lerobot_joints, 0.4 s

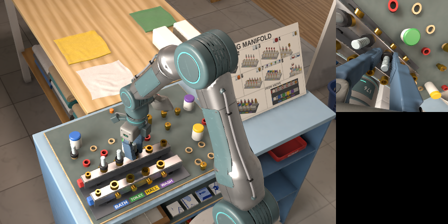R joints -8 24 121 0 35 161, 477 66 81, 0 0 -100, 47 -89 0, 25. Torso joints 214. Base. Camera -330 502 1172, 59 -40 -70, -52 -85 5
{"j1.pos": -8.5, "j2.pos": 23.9, "j3.pos": 121.0, "j4.pos": -0.1, "j5.pos": 35.0, "j6.pos": 160.8, "grip.pos": 28, "t1.pos": 213.5, "forward.pos": 0.0, "left.pos": 0.0, "turn_left.pos": 0.0}

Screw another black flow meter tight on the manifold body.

{"j1.pos": -8.1, "j2.pos": 23.8, "j3.pos": 121.1, "j4.pos": 0.8, "j5.pos": 35.3, "j6.pos": 167.9, "grip.pos": 20, "t1.pos": 213.6, "forward.pos": 0.2, "left.pos": 0.2, "turn_left.pos": 0.0}
